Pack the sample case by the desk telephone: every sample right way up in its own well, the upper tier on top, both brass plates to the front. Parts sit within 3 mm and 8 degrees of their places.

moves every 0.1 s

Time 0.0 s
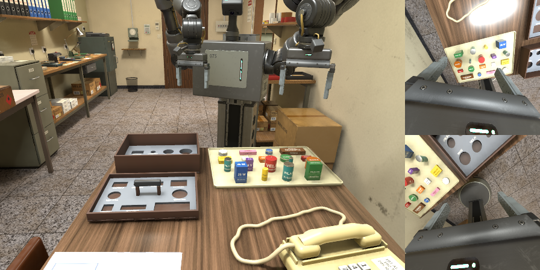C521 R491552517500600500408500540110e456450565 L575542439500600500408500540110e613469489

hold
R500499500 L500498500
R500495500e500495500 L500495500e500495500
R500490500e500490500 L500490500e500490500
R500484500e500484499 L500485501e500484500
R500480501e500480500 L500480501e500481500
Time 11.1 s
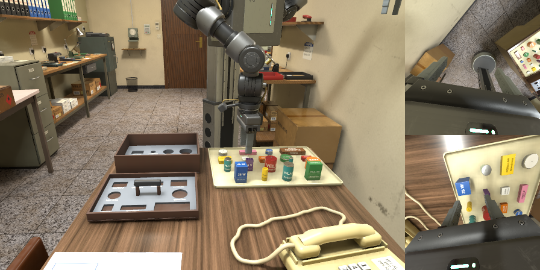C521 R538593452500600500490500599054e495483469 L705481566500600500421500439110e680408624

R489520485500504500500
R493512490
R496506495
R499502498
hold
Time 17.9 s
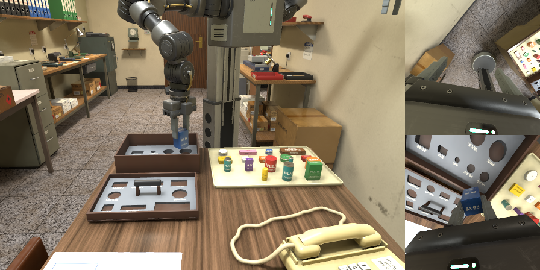C521 R483583461500600500569500572037e444477492 L705481566500600500421500439110e680408624

R466502507500481500500
R466503507500481500500
R466502507500481500500
R466502507500481499500
R466502507500482500500
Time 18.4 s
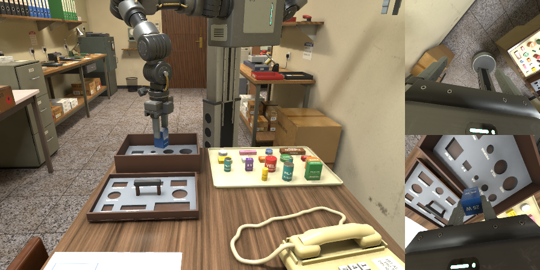C521 R464584465500600500538500592037e435475501 L705481566500600500421500439110e680408624

R467502507500481500500
R467502507500481500500
R465502507500481500500
R466502507500481500500
R467503507500482500500e491498513 Le500499500
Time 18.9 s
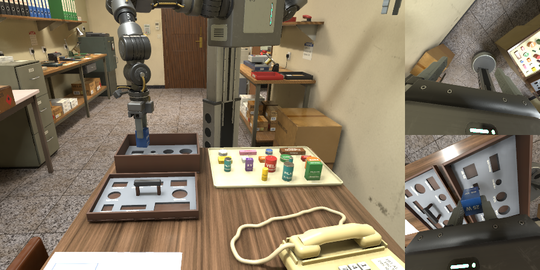C521 R448585468500600500509500600037e430472508 L705481566500600500421500439110e680408624

R471502506499488500500
R477501504
R484501504
R491501502
R497500500
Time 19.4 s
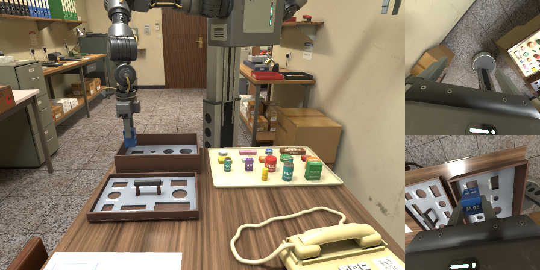C521 R436587470500600500495500600037e427472512 L705481566500600500421500439110e680408624

hold
hold
hold
R500508501
R500517500
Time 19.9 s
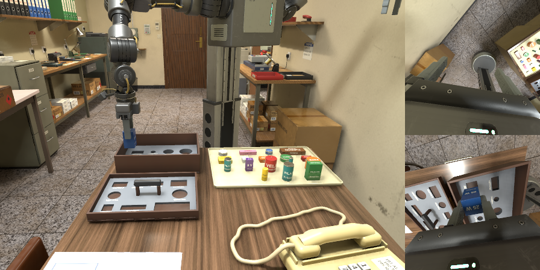C521 R436589471500600500495500600037e427472512 L705481566500600500421500439110e680408624

R500527500
R500531499
R500526500
R500518501
R500510501
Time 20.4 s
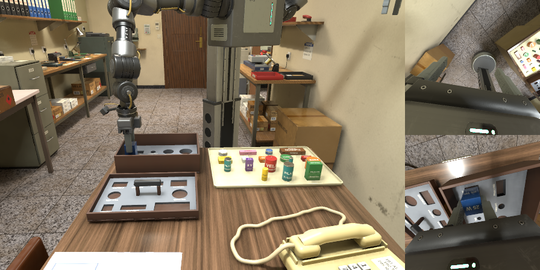C521 R436600470500600500495500600037e434477503 L705481565500600500421500439110e680408624

R500506501
hold
R500501500
hold
hold
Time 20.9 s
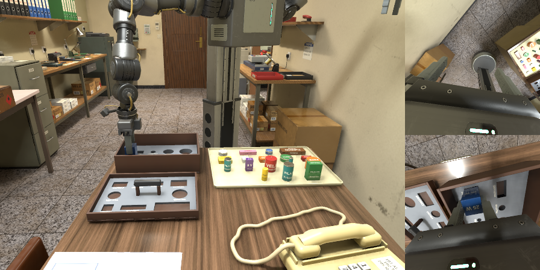C521 R436602470500600500495500600037e435478502 L705481566500600500421500439110e680408624

hold
R500501500
R500503500
R500505500
R500506501
R500506500
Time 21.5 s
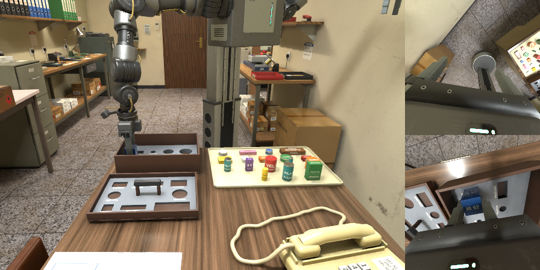C521 R436604470500600500495500600037e436479500 L705481566500600500421500439110e680408624

R500506500
R500505500
R500505501
R500505501
R501504500
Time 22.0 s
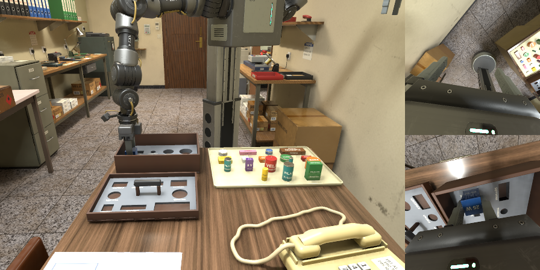C521 R436607471500600500495500600037e438481499 L705481566500600500421500439110e680408624

hold
hold
R500499500501499500511
hold
R500500500500500500500
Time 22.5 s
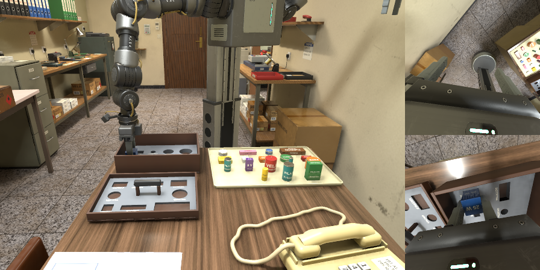C521 R436607470500600501494499600037e438481498 L705481566500600500421500439110e680408624

hold
hold
hold
hold
R500493500
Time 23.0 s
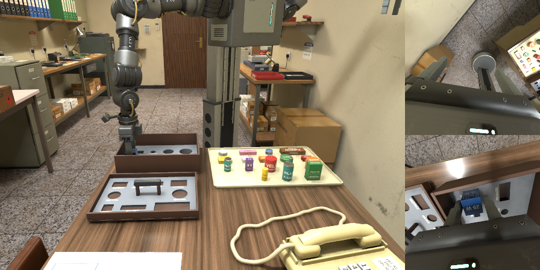C521 R436608470500600500495500600048e438481498 L705481566500600500421500439110e680408624

R501482500
R511472499
R524467498500500500492
R539471496
R550479494
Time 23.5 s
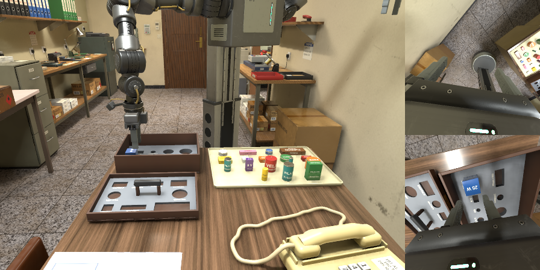C521 R444595469500600500495500600040e432475505 L705481566500600500421500439110e680408624

R556488493
R557494492
R557498493
R557501494
R557502494
